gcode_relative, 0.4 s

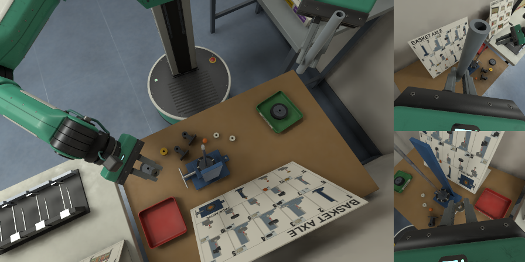R 650 -245 254, 47 51 -72, 73 -68 0, 21. L 578 150 437, 56 -52 -64, -68 -73 0, 15. Base. Camera 757 -125 812, -30 4 -95, 34 94 -7

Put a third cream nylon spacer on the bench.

T1 G91 G1 X-1.0 Y-13.0 Z-96.1 A0.2 B0.2 C3.7 S10.3
T2 G91 G1 X0.0 Y0.0 Z0.0 A0.0 B0.0 C0.0 S7.4
